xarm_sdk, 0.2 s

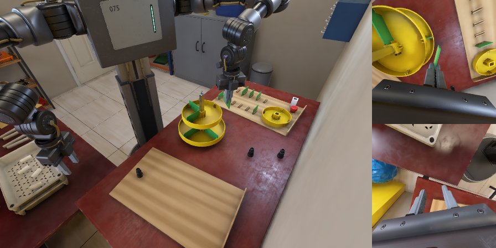R 384 -405 139, 0 0 -100, -81 59 0, 40. L 426 265 186, 0 0 -100, 31 95 0, 2. Base. Camera 938 -217 679, -65 34 -68, 50 87 -5
right.set_servo_cartesian([384.2, -404.9, 139.4, -179.8, 0.1, -125.9])
right.set_gripper_position(308)
left.set_servo_cartesian([425.9, 264.7, 186.0, 179.7, 0.1, 161.8])
left.set_gripper_position(13)
base.move(0.0, 0.0, 0.0)

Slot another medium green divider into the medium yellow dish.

right.set_servo_cartesian([384.4, -405.4, 140.2, -179.7, 0.2, -125.9])
left.set_servo_cartesian([435.6, 213.7, 194.7, 180.1, 0.0, 175.6])
left.set_gripper_position(0)
base.move(-0.1, 0.0, 0.0)
